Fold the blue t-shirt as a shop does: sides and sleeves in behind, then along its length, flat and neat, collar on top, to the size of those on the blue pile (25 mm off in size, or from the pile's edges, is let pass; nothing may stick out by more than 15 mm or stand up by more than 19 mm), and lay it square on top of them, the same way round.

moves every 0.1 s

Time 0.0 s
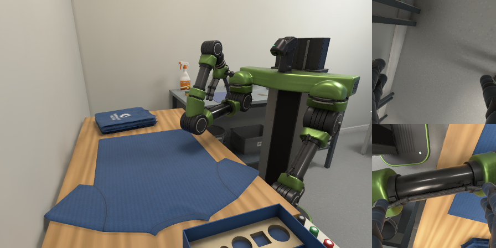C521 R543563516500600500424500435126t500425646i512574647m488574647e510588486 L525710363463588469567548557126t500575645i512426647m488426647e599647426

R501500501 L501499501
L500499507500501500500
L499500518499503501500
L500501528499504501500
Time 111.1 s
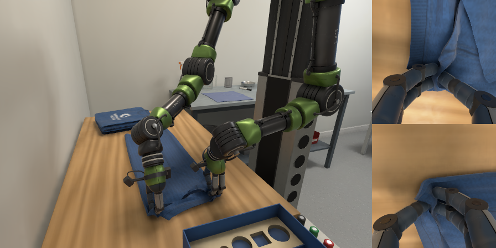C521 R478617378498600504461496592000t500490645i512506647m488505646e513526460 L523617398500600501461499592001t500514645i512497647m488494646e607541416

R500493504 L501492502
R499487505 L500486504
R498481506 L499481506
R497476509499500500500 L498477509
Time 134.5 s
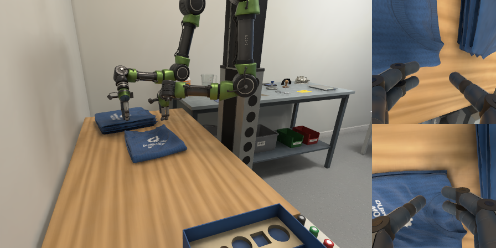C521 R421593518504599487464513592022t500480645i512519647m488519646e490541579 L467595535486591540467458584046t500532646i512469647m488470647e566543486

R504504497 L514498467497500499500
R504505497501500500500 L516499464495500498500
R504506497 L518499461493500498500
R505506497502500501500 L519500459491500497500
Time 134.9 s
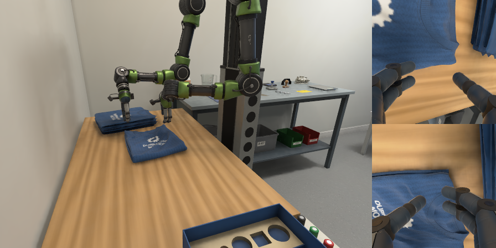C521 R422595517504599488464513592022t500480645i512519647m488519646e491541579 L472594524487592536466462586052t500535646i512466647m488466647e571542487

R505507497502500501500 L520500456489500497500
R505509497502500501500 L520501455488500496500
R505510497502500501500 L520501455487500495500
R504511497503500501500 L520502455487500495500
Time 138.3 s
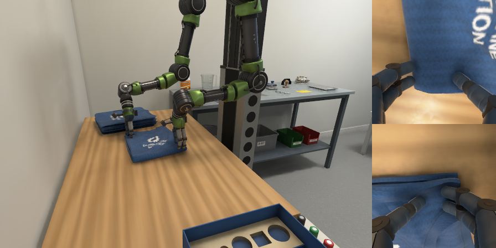C521 R425616515501600499463501593022t500480645i512518646m488519646e490541576 L491613481500600498463502593052t500535646i512466647m488466647e577541496

hold
Rm500501501
Ri500501501 Lt500495500i500505500m500505500
L501500500
Lt500495500i500505500m500505500
Lt500495500i500506500m500505500
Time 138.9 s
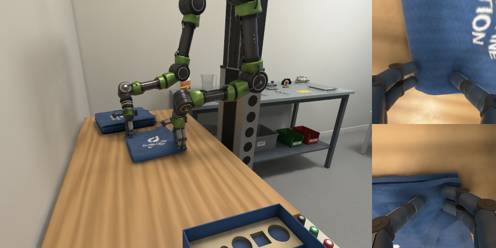C521 R425616515501600499464501593022t500480645i512519647m488519647e490541576 L491613481500600498463502593044t500531646i512470647m488470647e577541496

Ri500502500 L501499500t500495500i500506500m500505500
Lt500495500i500506500m500505500
Lt500495500i500506500m500505500
Lt500495500i500506500m500505500
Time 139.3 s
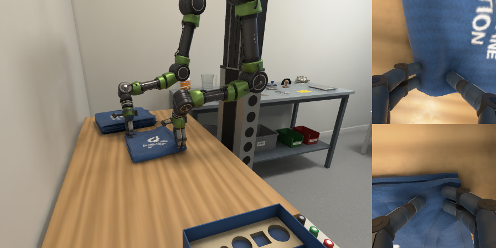C521 R425616515501600499464501593022t500480645i512519646m488519647e490541576 L491613481500600498463502593032t500525646i512477647m488476647e577541496

Rm500501500 Lt500494500i500506500m500505500
Ri500501501 Lt500494500i500506500m500506500
Lt500494500i500506500m500506500
Lt500494500i500506500m500506500
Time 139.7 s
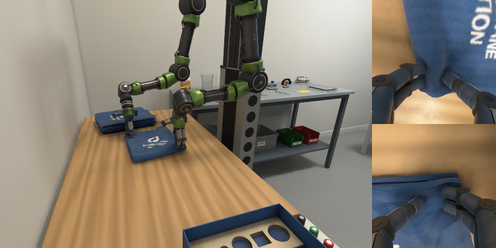C521 R425616515501600499463501593022t500480645i512519646m488519647e490541576 L491613481500600498463502593019t500519646i512483647m488482647e577541496

Lt500494500i500506500m500506500
Lt500494499i500507499m500506499
Rt500499501i500502501 Lt500494499i500507499m500506499
Lt500494499i500507499m500506499
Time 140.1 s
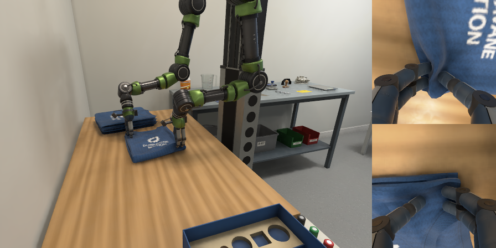C521 R425616515501600499463501593022t500480645i512519647m488519647e490541576 L491613481500600498463502593008t500513646i512489647m488487647e577541496

Lt500494500m500505500
Lt500499500i500507499m500505500
Li500508499m500506500
Lm500507499
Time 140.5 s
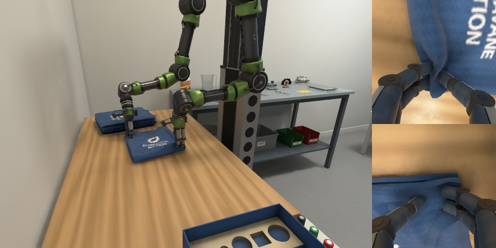C521 R425616515501600499463501593022t500480646i512519647m488519647e490541576 L491613481500600498463502593006t500514647i512492648m488491648e577541496

Li500508499m500507499
Rm500502501 Li500507498m500508499
Rt500500499 Lt500491496i500508496m500506497
Lt500481492i500514493m500512494
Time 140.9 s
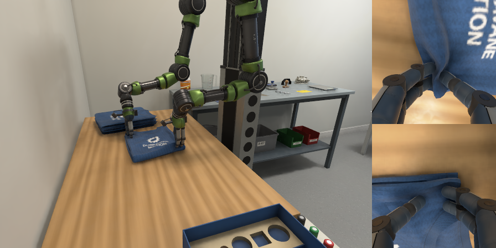C521 R425616515501600499463501593022t500480645i512519647m488519647e490541576 L491613481500600498463502593003t500515647i512495648m488495648e577541496

Lt500474487i500520489m500517490
Rm500501500 Lt500473486i500521489m500518490
hold
L501500500t500474487
Rt500500501
L501500499
hold
L501500499
hold
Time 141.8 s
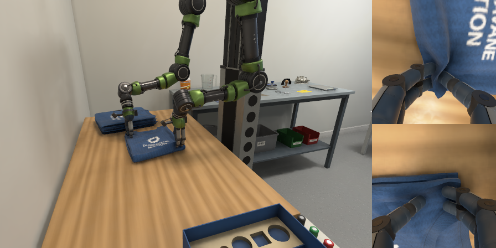C521 R425616515501600499463501593022t500480646i512519647m488519647e490541576 L491613480500600498463502593001t500513646i512495648m488495647e577541496

L501500499
hold
L501500499
hold
Rt500499500 L501500499
hold
